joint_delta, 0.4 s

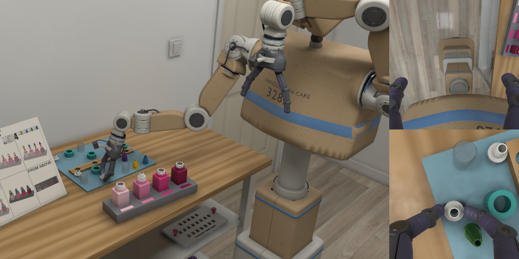R joints 23 10 44 66 3 -72 61, 414 -569 29, 30 -12 -95, -36 -93 0, 23, tips 0 -20 146, 0 20 146. L joints 153 -6 -108 88 -64 64 -80, 284 18 509, 0 0 -100, 0 -100 0, 126, tips 0 75 146, 0 -74 147. Torso joints 684. Base. Camera 1285 672 973, -67 -60 -44, -70 72 7

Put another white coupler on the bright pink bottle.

R460462478645518407504484t500510497i500485495 L500502501502500499501500 B500500500
